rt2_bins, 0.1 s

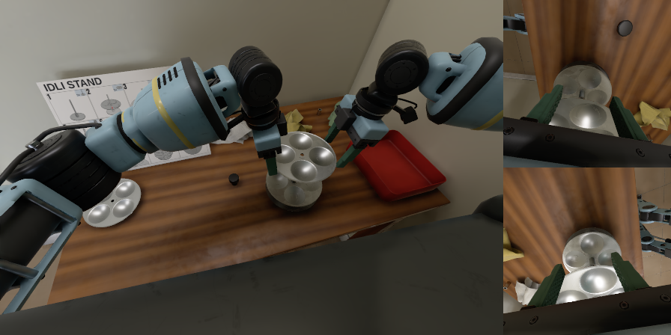R 436 -283 193, 2 19 -98, -100 6 -1, 71. L 446 -115 194, -1 -18 -98, 100 -6 0, 72. Base. Camera 156 -15 562, 58 -12 -80, -20 -98 0

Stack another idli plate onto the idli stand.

0 128 128 127 128 128 128 95 128 128 127 128 128 128 92 128 128 128
